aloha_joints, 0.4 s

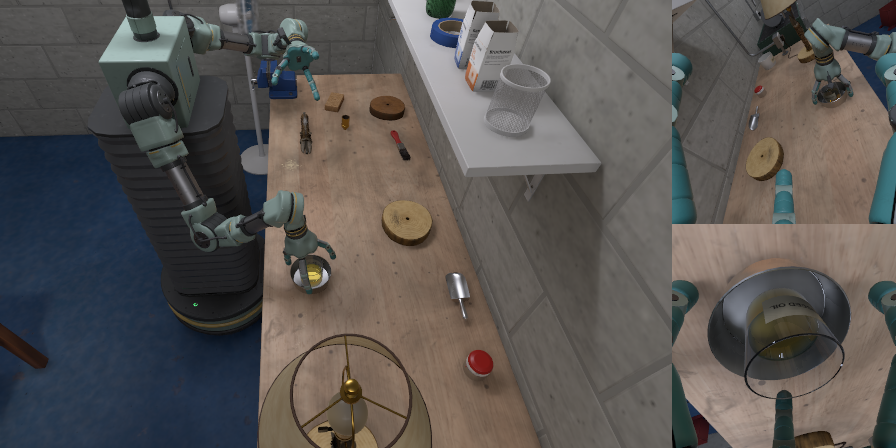R joints 17 27 19 105 132 155 133, 440 -483 50, 20 -14 -97, 81 -54 24, 139, tips 0 -78 147, 67 39 147, -67 38 146. L joints 58 35 -45 120 -96 51 -122, 445 -39 395, 9 -99 -13, -100 -8 -3, 142, tips 0 82 147, 71 -41 147, -71 -41 147. Torso joints 461. Camera 432 -1127 1005, 8 64 -76, 100 -9 3
[1.016, 0.606, -0.783, 2.098, -1.673, 0.882, -2.127, 1.00, 0.000, 0.082, 0.147, 0.071, -0.041, 0.147, -0.071, -0.041, 0.147, 0.299, 0.472, 0.325, 1.837, 2.297, 2.712, 2.316, 0.98, 0.000, -0.078, 0.147, 0.067, 0.039, 0.147, -0.067, 0.038, 0.146, 0.461]

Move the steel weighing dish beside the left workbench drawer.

[1.017, 0.606, -0.782, 2.099, -1.673, 0.883, -2.126, 1.00, 0.000, 0.082, 0.147, 0.071, -0.041, 0.147, -0.071, -0.041, 0.147, 0.294, 0.431, 0.352, 1.814, 2.314, 2.630, 2.338, 0.98, 0.000, -0.078, 0.147, 0.067, 0.039, 0.146, -0.067, 0.039, 0.146, 0.461]
